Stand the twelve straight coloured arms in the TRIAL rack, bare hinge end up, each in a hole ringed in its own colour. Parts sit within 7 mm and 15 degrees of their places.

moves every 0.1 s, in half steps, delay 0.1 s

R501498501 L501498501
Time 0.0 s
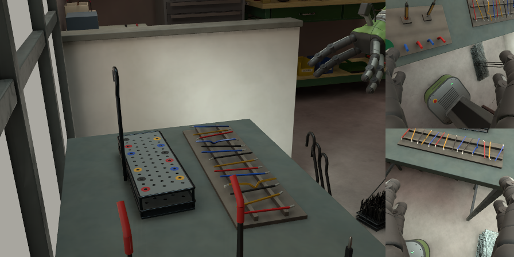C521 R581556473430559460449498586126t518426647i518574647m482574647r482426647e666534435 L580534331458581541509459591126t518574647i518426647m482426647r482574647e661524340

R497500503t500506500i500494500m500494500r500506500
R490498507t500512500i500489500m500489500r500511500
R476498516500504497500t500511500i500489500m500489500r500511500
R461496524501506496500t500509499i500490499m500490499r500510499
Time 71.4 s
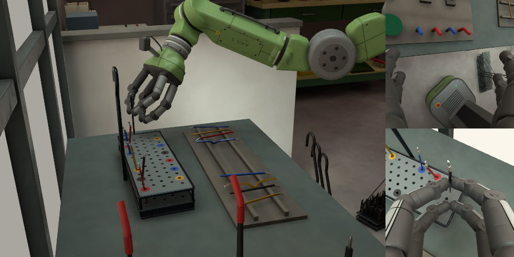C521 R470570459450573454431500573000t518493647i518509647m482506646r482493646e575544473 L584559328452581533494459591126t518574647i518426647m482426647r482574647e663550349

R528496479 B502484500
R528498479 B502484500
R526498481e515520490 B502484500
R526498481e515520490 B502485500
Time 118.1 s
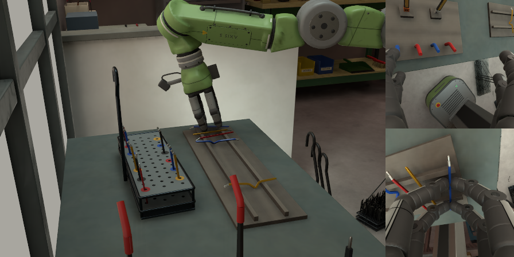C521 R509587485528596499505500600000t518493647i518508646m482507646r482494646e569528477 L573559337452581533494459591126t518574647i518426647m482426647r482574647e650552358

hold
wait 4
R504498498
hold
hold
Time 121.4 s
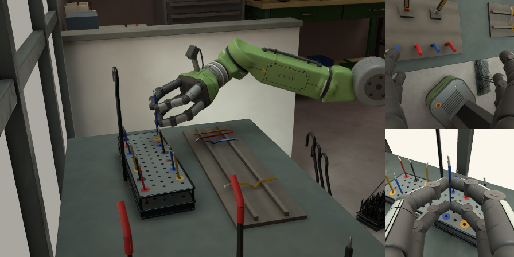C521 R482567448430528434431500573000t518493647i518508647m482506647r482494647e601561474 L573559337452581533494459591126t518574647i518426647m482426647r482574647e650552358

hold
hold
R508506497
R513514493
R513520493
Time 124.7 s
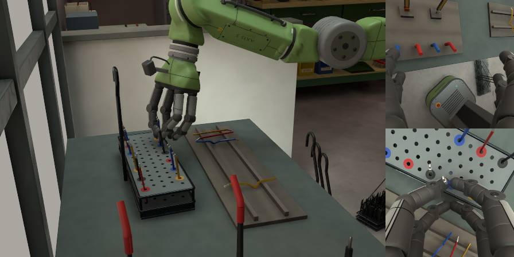C521 R485577447477595478431500573000t518493647i518509647m482507647r482493647e575537466 L573559337452581533494459591126t518574647i518426647m482426647r482574647e650552358

R504502501500500500500t500498500i500502500m500502500r500498500
Rt500498500i500503500m500503500r500497500
Rt500495500i500506500m500506500r500494500
Ri500504500r500494500
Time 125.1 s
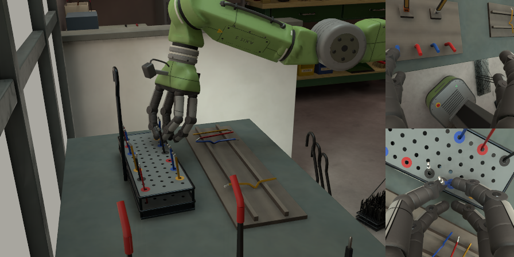C521 R485578447477595478432500573005t518490647i518511647m482510647r482491647e575538466 L573559337452581533494459591126t518574647i518426647m482426647r482574647e650552358

hold
hold
R503496500
hold
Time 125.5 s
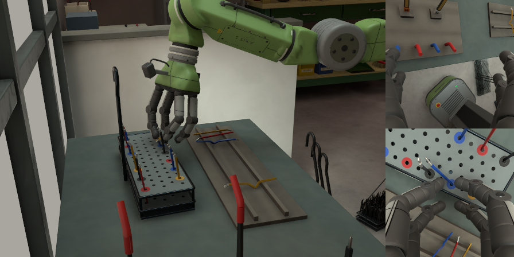C521 R485578447477595478432500573012t518486647i518514647m482514647r482486647e575538466 L573559337452581533494459591126t518574647i518426647m482426647r482574647e650552358

hold
R506488503
R509478505
R513462512499500501500
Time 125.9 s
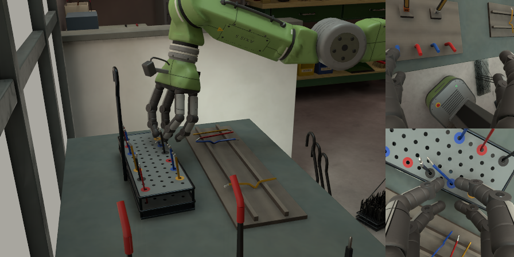C521 R486577447477595478432500573012t518486647i518514647m482514647r482485647e575537466 L573559337452581533494459591126t518574647i518426647m482426647r482574647e650552358

R519450518
R525444523495500506500
R526446525488500513500
R529454527478500523500
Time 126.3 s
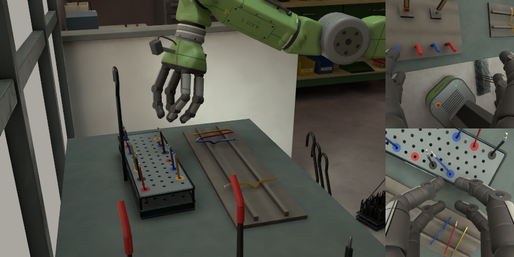C521 R489567451474593476432500573012t518486647i518514647m482514647r482485647e577535468 L573559337452581533494459591126t518574647i518426647m482426647r482574647e650552358

R532458530470498532500
R535466533469498534500
R534472531470500532500e563548523 Le499496499
R526482525478500523500
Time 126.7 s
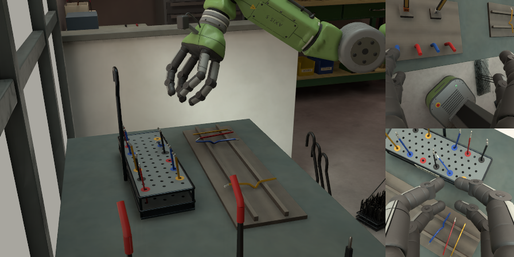C521 R495559457456579458431500573012t518486647i518514647m482514647r482485647e590541473 L573559337452581533494459591126t518574647i518426647m482426647r482574647e650552358

R517492516486500515500
R510498507
R504500501497500503500
hold
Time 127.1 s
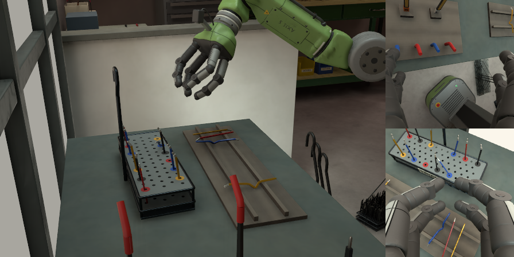C521 R497557459448571452432500573012t518486647i518514647m482514647r482485647e597547476 L573559337452581533494459591126t518574647i518426647m482426647r482574647e650552358

hold
R501490499501498499500t500502499i500499499m500498499r500502499
R497482494506496497500i500498500
R485478481514492497500r500502500
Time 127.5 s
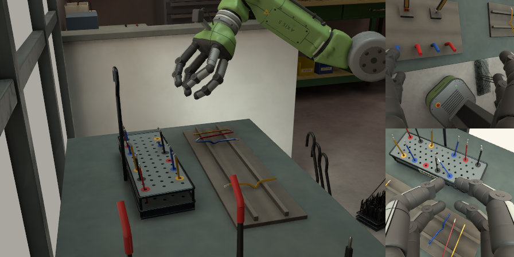C521 R497557459449571452431500573012t518486647i518514647m482514647r482486647e597547476 L573559337452581533494459591126t518574647i518426647m482426647r482574647e650552358

R473484467521488495500m500499500
R466496457534478490500r500501500
R463508457546470486500
R465518461553464481500
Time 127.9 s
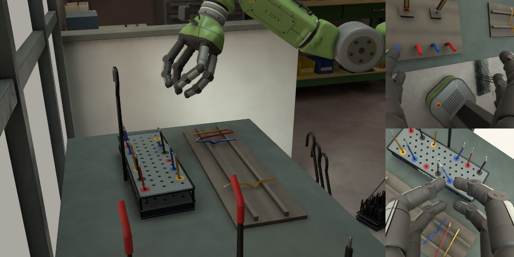C521 R492555454456579458425493565009t518488646i518513647m482512646r482487647e588541473 L573559337452581533494459591126t518574647i518426647m482426647r482574647e650552358

R466524466550462479500
R469530468547460476500
R474534473546458475500
R480540478540460475500
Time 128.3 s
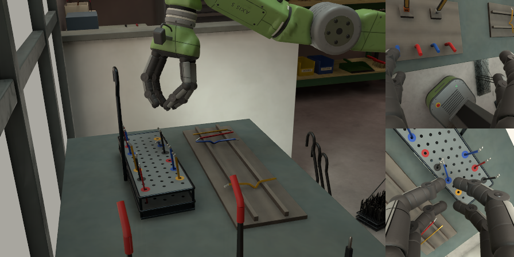C521 R485562446481597484407488534009t518488646i518512647m482512646r482488647e571529465 L573559337452581533494459591126t518574647i518426647m482426647r482574647e650552358

R484540485535462475500
R491530492523472481500
R497518497514484488500
R503508500505494494500
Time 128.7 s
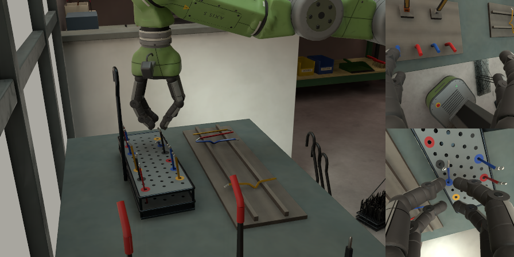C521 R482569444499600503400499510009t518488646i518512647m482512646r482488647e558520457 L572559337452581533494459591126t518574647i518426647m482426647r482574647e650552358

hold
hold
hold
R501514501497498503500
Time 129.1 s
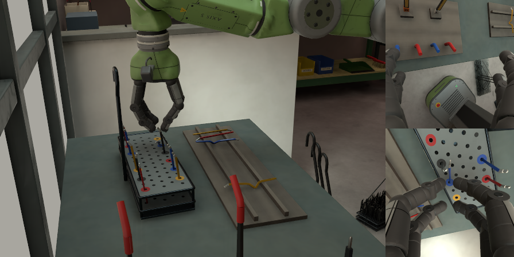C521 R482570444501600504400501508009t518488646i518512647m482512646r482488647e556519456 L573559337452581533494459591126t518574647i518426647m482426647r482574647e650552358

R502530504494498503500
R503534503493498502500
R503526503
R503518500
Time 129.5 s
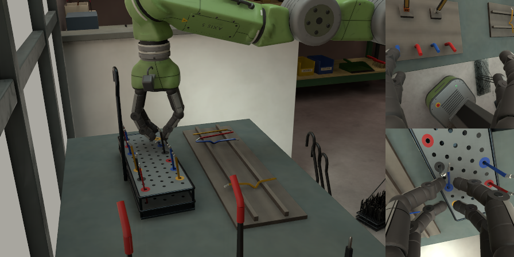C521 R481576444500600501400500507009t518488646i518512647m482512646r482488647e557523457 L573559337452581533494459591126t518574647i518426647m482426647r482574647e650552358

R503512500
R503506500
R506504500
hold
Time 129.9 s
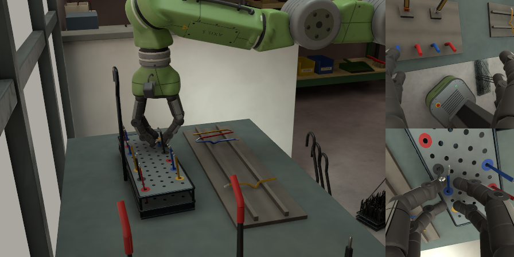C521 R481579444500600501400500507009t518488646i518512647m482512646r482488647e557525458 L573559337452581533494459591126t518574647i518426647m482426647r482574647e650552358

R503498500
hold
Rt500505500i500495500m500495500r500505500
hold
Rt500505500i500494500m500495500r500505500
Rt500499500i500495500m500495500r500505500
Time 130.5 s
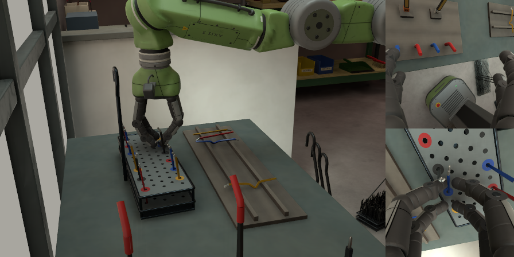C521 R481579444500600501400500507002t518491647i518509647m482509647r482491647e557525458 L573559337452581533494459591126t518574647i518426647m482426647r482574647e650552358

Rt500503498i500496498m500497498r500503498
Rr500503498
Rt500505499i500496498m500496498r500504498
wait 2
R503496500494502500500e496506502 Le499496499
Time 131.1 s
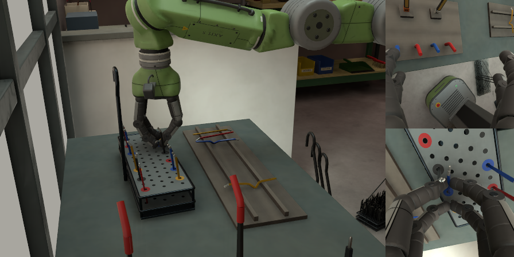C521 R481579444500600501400500507000t518492647i518507647m482507646r482494646e557525458 L573559337452581533494459591126t518574647i518426647m482426647r482574647e650552358

R501494499489502500500
R501490499482504499500
R501488499476506499500
R501488501472508498500
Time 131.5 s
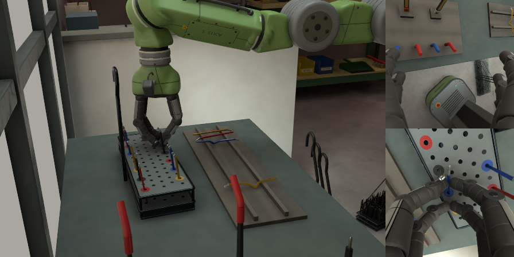C521 R481579444500600496400500508000t518492647i518507647m482506646r482493646e557526459 L573559337452581533494459591126t518574647i518426647m482426647r482574647e650552358

R502490504467508500500t500504498
R502490507462508500500i500497499
R502490510458506501500
R503486511455504504500
